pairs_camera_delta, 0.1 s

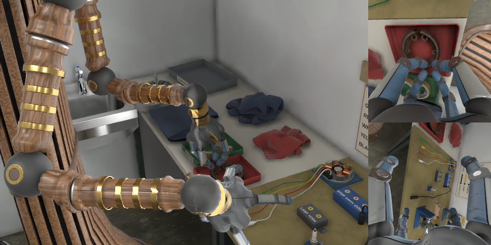R 157 224 1137, 44 28 86, 89 -27 -36, 195, tips 0 -110 179, 109 0 179, 0 109 179, -109 0 179. L 103 138 1581, 24 80 55, -35 60 -72, 23, tips 0 21 177, 22 0 178, 1 -21 178, -21 1 178. Base. Camera 962, -5 -87 -49

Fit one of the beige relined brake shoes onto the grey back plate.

R: position x=+0 y=+0 z=+0 rotation rx=-0.1 ry=+0.0 rz=+0.0 | L: position x=+5 y=-30 z=+44 rotation rx=-0.3 ry=-0.8 rz=+0.4 grip=+4 thumb thumb_x=+0 thumb_y=+2 thumb_z=+1 index index_x=+1 index_y=+0 index_z=+0 middle middle_x=-1 middle_y=-2 middle_z=+0 ring ring_x=-3 ring_y=-1 ring_z=+1 | base forward=+0 left=+0 turn_left=+0.0
